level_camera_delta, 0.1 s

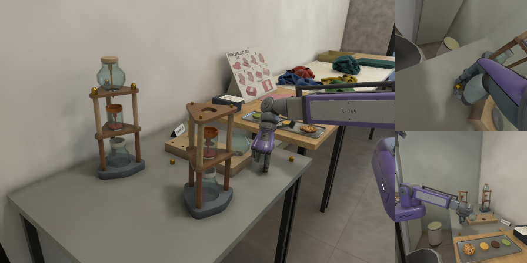R 265 568 989, 0 100 0, -36 0 -93, 13, tips 15 34 121, 24 61 122, 6 62 122, -8 30 74, -17 31 65. Base. Camera 587, 1 40 92, 100 -2 0

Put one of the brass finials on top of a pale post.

R500500500500500500487t500507498i499497499m500496499r500499495l501499495 B500500500
